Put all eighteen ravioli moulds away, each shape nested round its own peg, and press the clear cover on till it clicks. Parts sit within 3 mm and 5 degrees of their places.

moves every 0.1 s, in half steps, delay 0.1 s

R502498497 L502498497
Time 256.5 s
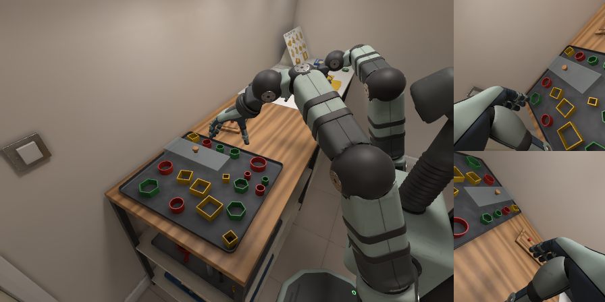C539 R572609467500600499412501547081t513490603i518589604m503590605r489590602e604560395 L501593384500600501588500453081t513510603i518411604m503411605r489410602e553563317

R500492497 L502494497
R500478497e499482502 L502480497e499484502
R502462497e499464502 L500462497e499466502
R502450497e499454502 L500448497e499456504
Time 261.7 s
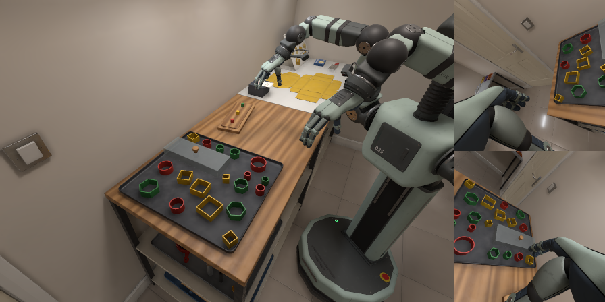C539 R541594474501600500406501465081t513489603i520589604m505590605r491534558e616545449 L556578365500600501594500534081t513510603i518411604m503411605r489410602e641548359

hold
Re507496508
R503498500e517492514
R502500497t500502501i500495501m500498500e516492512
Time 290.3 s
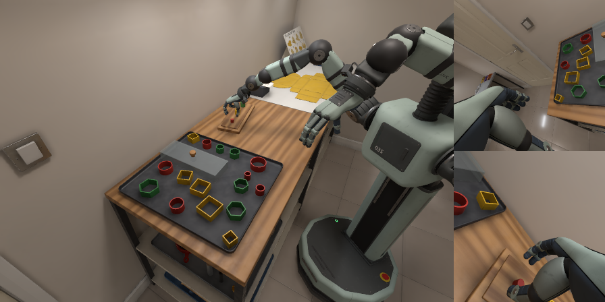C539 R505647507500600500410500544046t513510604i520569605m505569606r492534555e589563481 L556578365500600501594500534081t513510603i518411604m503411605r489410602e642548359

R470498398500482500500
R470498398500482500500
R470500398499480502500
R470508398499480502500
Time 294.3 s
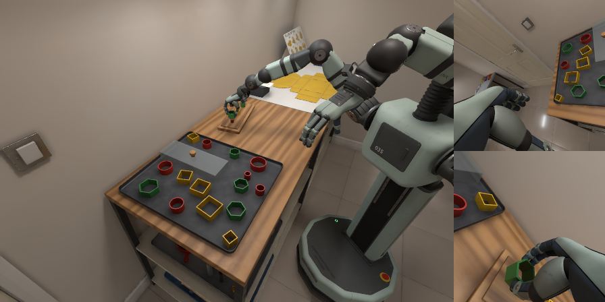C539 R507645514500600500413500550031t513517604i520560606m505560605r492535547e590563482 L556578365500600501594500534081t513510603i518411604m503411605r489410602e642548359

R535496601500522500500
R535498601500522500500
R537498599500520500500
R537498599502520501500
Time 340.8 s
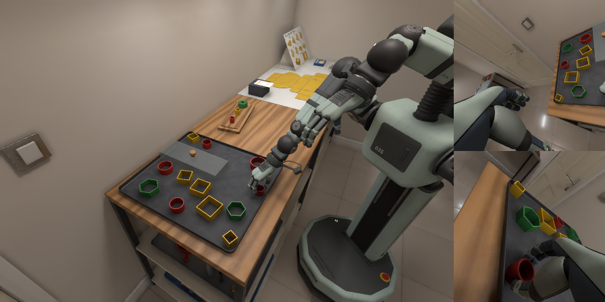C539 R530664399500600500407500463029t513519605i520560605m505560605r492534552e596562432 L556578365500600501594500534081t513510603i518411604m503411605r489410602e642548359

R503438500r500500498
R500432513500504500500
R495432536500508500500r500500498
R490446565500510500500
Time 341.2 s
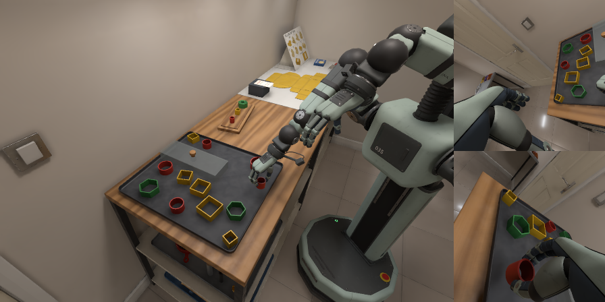C539 R530652401500600500406500465029t513518605i520560605m505560605r492534550e602556437 L556578365500600501594500534081t513510603i518411604m503411605r489410602e642548359

R483466591500512500500
R481484606500512500500r500501499
R480494611500514500500
R480498611501514498500
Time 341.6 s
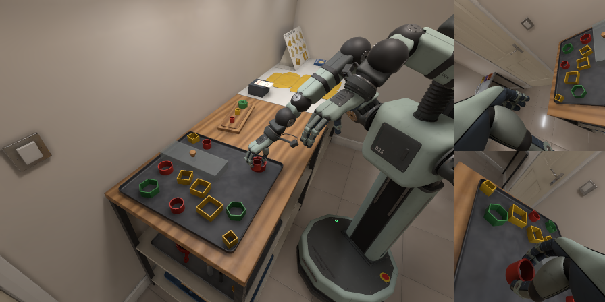C539 R526645420500600500404500473029t513518605i520560605m505560605r492534548e602552448 L556578365500600501594500534081t513510603i518411604m503411605r489410602e642548359

R479498608501514498500t500513497r500501499
R481498609500512500500
R481498609502512501500
R481498609502514501500
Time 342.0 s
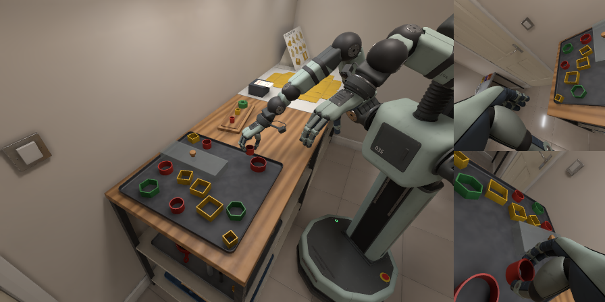C539 R522645440500600500402500481029t512518605i520560605m505560605r492535548e600551457 L556578365500600501594500534081t513510603i518411604m503411605r489410602e642548359

R481498609500514500500
R481498609500514500500
R482498608502514501500
R481496606502514501500
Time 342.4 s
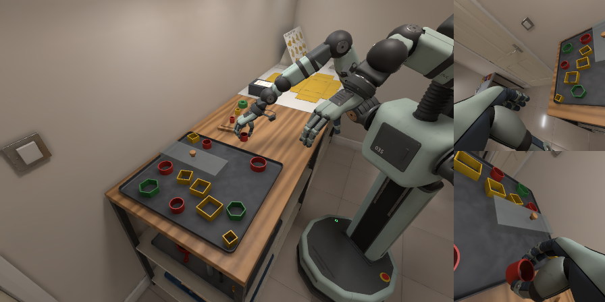C539 R517646463500600500400500491029t512518605i520560605m505560605r492535547e598553469 L556578365500600501594500534081t513510603i518411604m503411605r489410602e642548359

R481496606500512500500
R482498608500512500500
R481498609502514501500
R481498609502514501500
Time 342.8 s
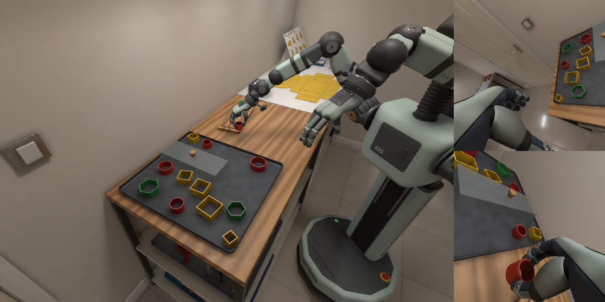C539 R512646489500600500400500501029t512518605i520560605m505560605r492535547e595557482 L556578365500600501594500534081t513510603i518411604m503411605r489410602e642548359

R482500608500514500500
R483504601500512500500
R484508589502510501500
R488514571502508501500
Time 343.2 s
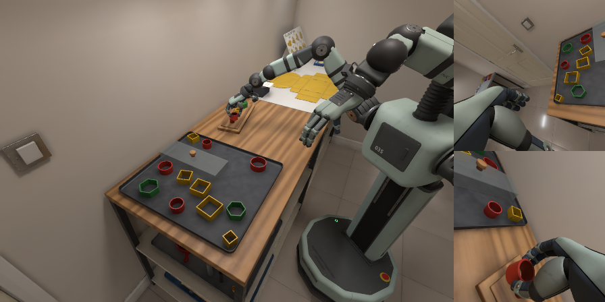C539 R508646511500600500401500510029t512518605i520560605m505560605r492535547e592564491 L556578365500600501594500534081t513510603i518411604m503411605r489410602e642548359

R492520549500508500500
R498518529
hold
R503500500
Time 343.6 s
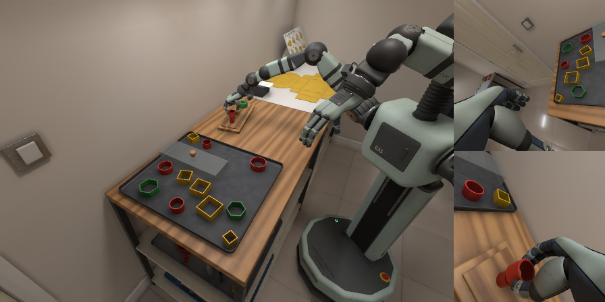C539 R506651520501600500401501515029t512518605i520560605m505560605r492535547e590569495 L556578365500600501594500534081t513510603i518411604m503411605r489410602e642548359

hold
hold
hold
hold
R504496498
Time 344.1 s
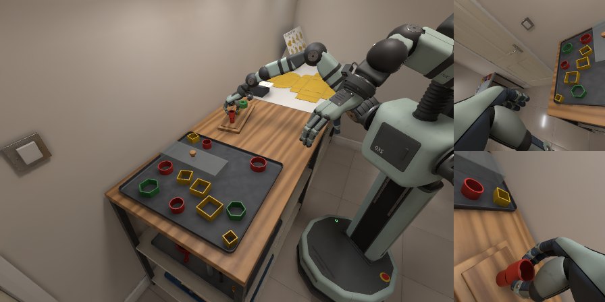C539 R506651520501600500401501515029t512518605i520560605m505560605r492535547e590569495 L556578365500600501594500534081t513510603i518411604m503411605r489410602e642548359

hold
hold
hold
hold
R504502498502500501500
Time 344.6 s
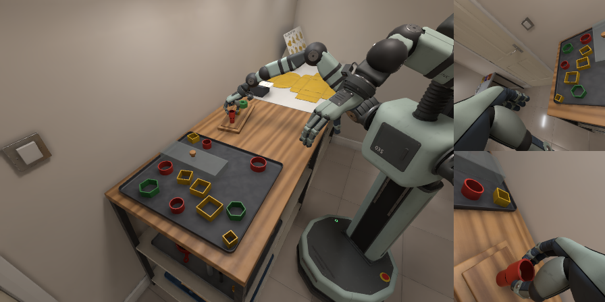C539 R506650520501600500401501515029t512518605i520560605m505560605r492535547e590569495 L556578365500600501594500534081t513510603i518411604m503411605r489410602e642548359

R504504498503500502500
R504506498
R504506498
R504508498
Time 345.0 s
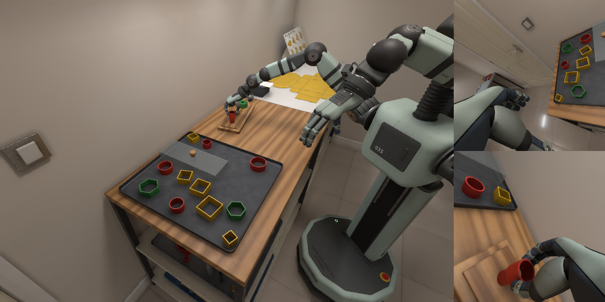C539 R506652520500600501401499515029t512518605i520560605m505560605r492535547e590569494 L556578365500600501594500534081t513510603i518411604m503411605r489410602e642548359

R503508500
R501508498
R501508498
R504508498
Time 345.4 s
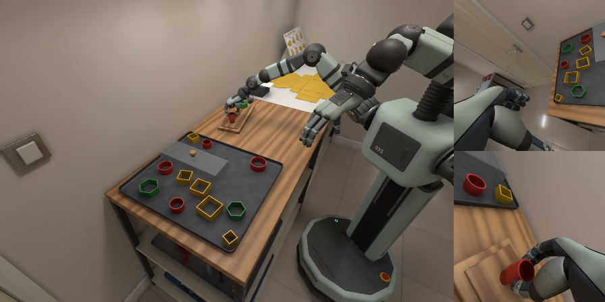C539 R506654520500600501401499515029t512518605i520560605m505560605r492535547e589570495 L556578365500600501594500534081t513510603i518411604m503411605r489410602e642548359

R504508498
R503508500
R503508500
R503508500
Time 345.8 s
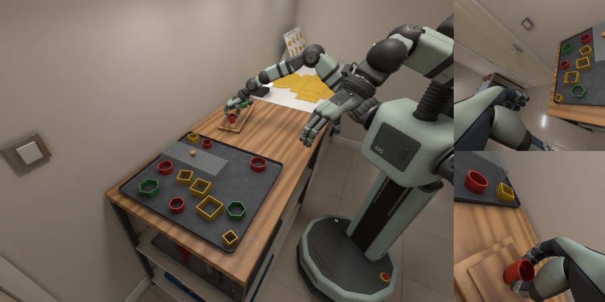C539 R506656520500600501401499515029t512518605i520560605m505560605r492535547e589570495 L556578365500600501594500534081t513510603i518411604m503411605r489410602e642548359

R504508498
R504508498
R504508498
R503508500
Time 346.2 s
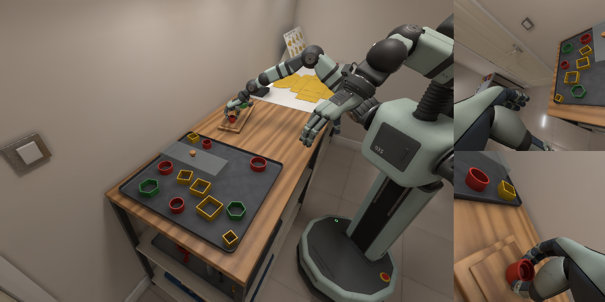C539 R506658520500600501401499515029t512518605i520560605m505560605r492535547e588571495 L556578365500600501594500534081t513510603i518411604m503411605r489410602e642548359

R501508498
hold
hold
hold
R503500500t501510498i500495499m500495498r500501499
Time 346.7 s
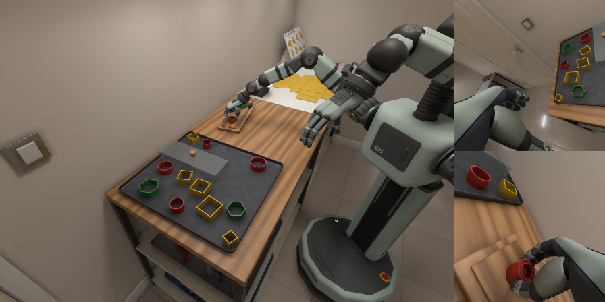C539 R506660520499600501401499515032t512517605i520561605m505561605r492535547e587572495 L556578365500600501594500534081t513510603i518411604m503411605r489410602e642548359

Rt500503500i500498500m500498500r500501500
Rt500499500i500501500m500501500r500499500
Rr500499501
Ri500501500m500501500
R504496498t500499500i500501500m500501500
R504480498t500497500i500503500m500503500
R502460497t500493500i500506500m500506500r500499502
R503444492500498500500t501495500r500499504
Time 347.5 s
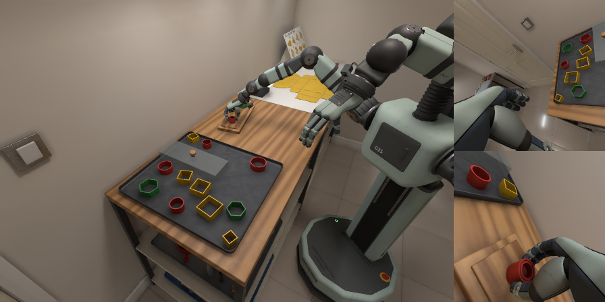C539 R506659520500600501401499515034t512516605i520563605m505562605r492535548e588572495 L556578365500600501594500534081t513510603i518411604m503411605r489410602e642548359

R505442481t501500500i500501500m500501500r500499505
R503456454500494500500t501499500i500502500m500502500r500499505
R502474426500492500500t500495500i500505500m500505500r500500504
R499486403500490500500t500491500i500509500m500509500
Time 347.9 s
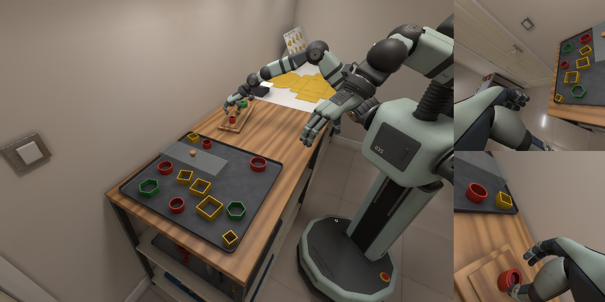C539 R507648513500600501401499511043t513512605i520568605m505567605r492533554e591564490 L556578365500600501594500534081t513510603i518411604m503411605r489410602e642548359

R501492392500488500500t500489500i500510500m500511500
R503498388500486500500t500490500i500510500m500510500
R505498390500488500500i500506500
R503498391500488500500
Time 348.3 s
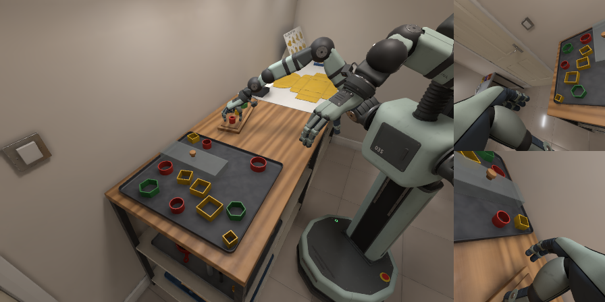C539 R506647494499600501400499504065t512501605i520578605m505578606r492534555e591561482 L556578365500600501594500534081t513510603i518411604m503411605r489410602e642548359

R502498390500488500500
R502498390498488499500
R500498389498488499500
R503498388499486502500
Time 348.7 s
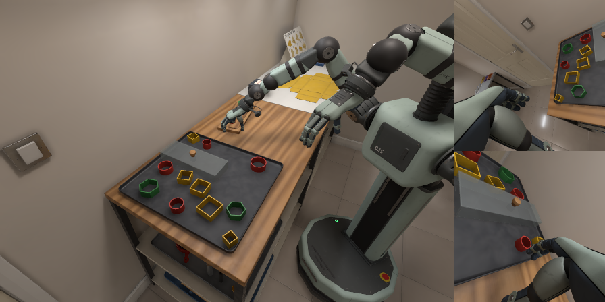C539 R506647469500600501400500494071t512497605i520581605m505581605r492534555e591558469 L556578365500600501594500534081t513510603i518411604m503411605r489410602e642548359

R503498388499486502500
R502498390500488500500
R502498390500488500500
R503498388500488500500
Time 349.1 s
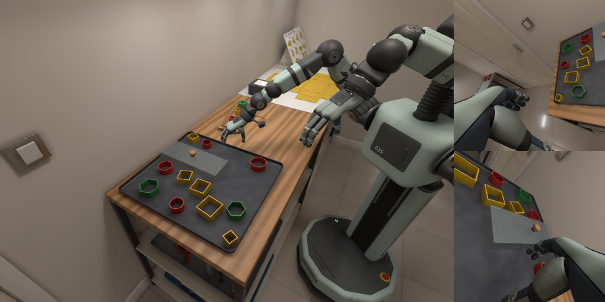C539 R506647449500600501401500486071t512497605i520581605m505581605r492534555e590559460 L556578365500600501594500534081t513510603i518411604m503411605r489410602e642548359

R502498390500488500500
R502498390500488500500
R502498390500488500500
R502496390499486502500
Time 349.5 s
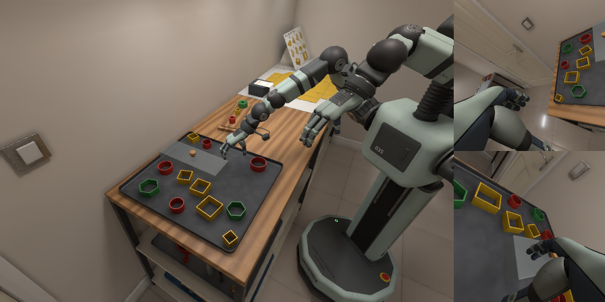C539 R506647423500600501403500477071t512497605i520581605m505581605r492534555e589562446 L556578365500600501594500534081t513510603i518411604m503411605r489410602e642548359

R502498390497486500500
R503500391498488499500
R503500391500488500500
R503506391500488500500
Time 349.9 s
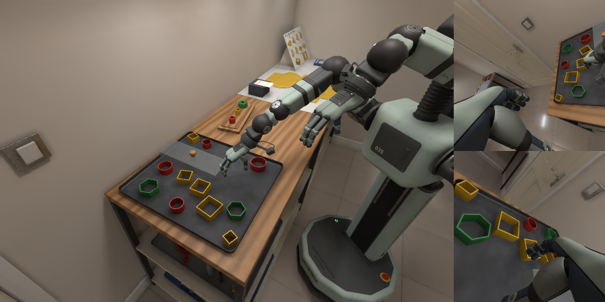C539 R506647400500600500405500468071t512497605i520581605m505581605r492534555e588568435 L556578365500600501594500534081t513510603i518411604m503411605r489410602e642548359

R504514394499488502500
R502530410499488502500
R501542430500490500500
R502546458500492500500
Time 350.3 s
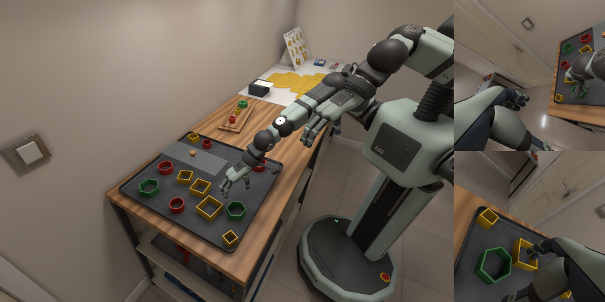C539 R506652379500600500408500460071t512497605i520581605m505581605r492534555e586579426 L556578364500600501594500534081t513510603i518411604m503411605r489410602e642548359

R502540481
R502524497499498502500
hold
hold
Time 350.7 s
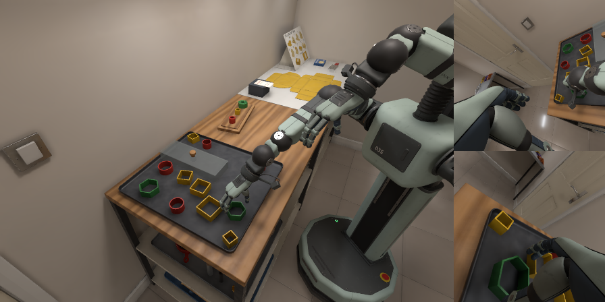C539 R506659375500600500410500457071t512497605i520581605m505581605r492534555e585583424 L556578365500600501594500534081t513510603i518411604m503411605r489410602e642548359

hold
hold
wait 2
R502498504
hold
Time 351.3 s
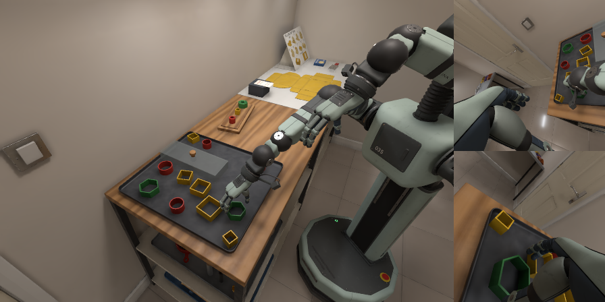C539 R506659375500600500410500457071t512497605i520581605m505581605r492534555e585583424 L556578365500600501594500534081t513510603i518411604m503411605r489410602e642548359

hold
hold
R502512501
R500524500t500501500i500498500m500499500
R500530500t500504500i500495500m500495500
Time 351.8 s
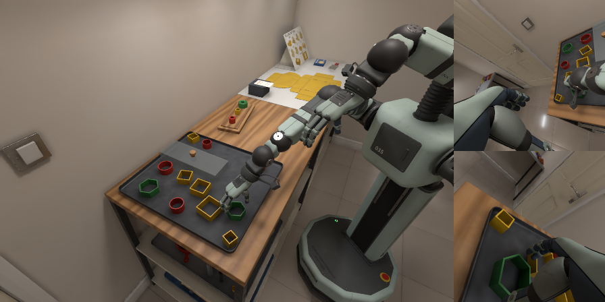C539 R506662376500600500410500457070t512498605i520581605m505581605r492534555e584585424 L556578365500600501594500534081t513510603i518411604m503411605r489410602e642548359

R502526501i500495500
R504518501t500504500i500495500m500495500
Rt500504500i500495500m500495500
Ri500495500m500495500
